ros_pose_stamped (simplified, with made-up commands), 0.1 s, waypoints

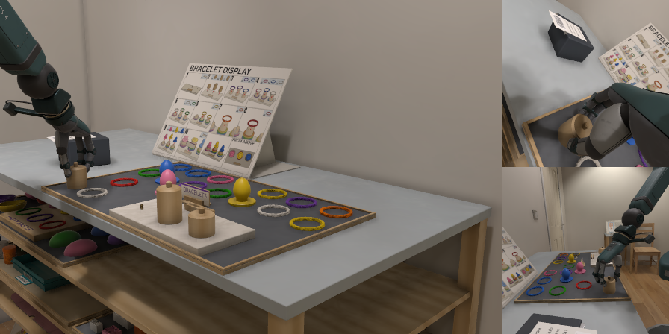R 243 441 851, 0 0 -100, 41 91 0, 37, tips 15 20 124, 24 72 125, 7 72 125. Base. Camera 551 -781 1135, 7 97 -23, 100 -7 0
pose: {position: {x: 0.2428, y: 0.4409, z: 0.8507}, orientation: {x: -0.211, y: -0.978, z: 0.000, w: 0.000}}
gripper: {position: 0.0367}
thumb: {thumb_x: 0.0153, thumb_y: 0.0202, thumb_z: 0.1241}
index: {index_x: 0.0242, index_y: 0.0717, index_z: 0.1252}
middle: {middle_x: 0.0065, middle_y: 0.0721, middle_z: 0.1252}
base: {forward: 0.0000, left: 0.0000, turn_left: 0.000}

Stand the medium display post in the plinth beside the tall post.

pose: {position: {x: 0.2474, y: 0.4356, z: 0.8606}, orientation: {x: -0.214, y: -0.977, z: 0.000, w: -0.001}}
gripper: {position: 0.0224}
thumb: {thumb_x: 0.0163, thumb_y: 0.0390, thumb_z: 0.1193}
index: {index_x: 0.0229, index_y: 0.0618, index_z: 0.1232}
middle: {middle_x: 0.0063, middle_y: 0.0624, middle_z: 0.1219}
base: {forward: 0.0002, left: 0.0000, turn_left: 0.000}
